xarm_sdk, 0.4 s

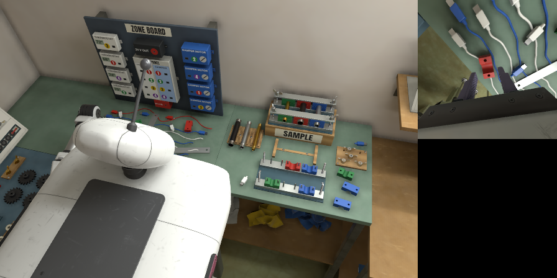R 541 446 909, 0 0 -100, 93 -37 0, 46. Base. Camera -185 -329 2034, 60 24 -76, 29 -95 -8
arm.set_servo_cartesian([541.2, 445.9, 908.7, -179.8, 0.1, 68.5])
arm.set_gripper_position(359)
base.move(0.0, 0.0, 0.0)

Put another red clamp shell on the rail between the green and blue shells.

arm.set_servo_cartesian([541.1, 446.0, 899.5, -179.8, 0.0, 68.0])
